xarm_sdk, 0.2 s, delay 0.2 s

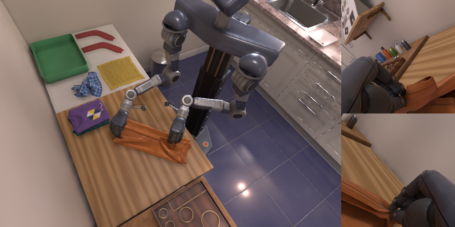R 536 -192 849, 49 18 -85, 80 30 52, 0, tips 13 42 124, 21 50 125, 2 49 126, -13 47 122, -27 49 109. L 384 62 888, 49 18 -85, -80 -30 -53, 0, tips 15 -41 125, 22 -52 126, 5 -51 126, -13 -47 122, -28 -49 109. Base. Camera 846 295 1945, -48 -27 -84, -62 78 10
right.set_servo_cartesian([535.5, -192.3, 849.3, 148.5, 0.0, 110.6])
right.set_gripper_position(0)
right.move_thumb(13.1, 42.3, 124.3)
right.move_index(20.8, 50.4, 125.3)
right.move_middle(1.7, 48.9, 125.9)
right.move_ring(-12.6, 46.8, 121.6)
right.move_little(-27.1, 48.7, 109.1)
left.set_servo_cartesian([383.7, 61.5, 888.3, -148.3, 0.0, -69.6])
left.set_gripper_position(0)
left.move_thumb(14.9, -40.8, 125.0)
left.move_index(22.2, -52.4, 126.3)
left.move_middle(5.2, -50.7, 125.7)
left.move_ring(-12.7, -47.1, 121.5)
left.move_little(-27.6, -48.9, 109.0)
base.move(0.0, 0.0, 0.0)

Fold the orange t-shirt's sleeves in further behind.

right.set_servo_cartesian([529.3, -194.8, 839.6, 143.2, -0.1, 110.6])
right.move_thumb(19.5, 74.7, 106.9)
right.move_index(18.8, 32.6, 116.9)
right.move_middle(4.7, 38.4, 119.9)
right.move_ring(-12.5, 47.5, 121.6)
right.move_little(-27.5, 49.5, 109.1)
left.set_servo_cartesian([370.3, 56.5, 863.7, -142.9, 0.1, -69.6])
left.move_thumb(19.7, -75.3, 106.5)
left.move_index(18.8, -31.3, 116.3)
left.move_middle(4.8, -40.9, 120.6)
left.move_ring(-12.7, -47.1, 121.1)
left.move_little(-27.5, -48.9, 109.0)
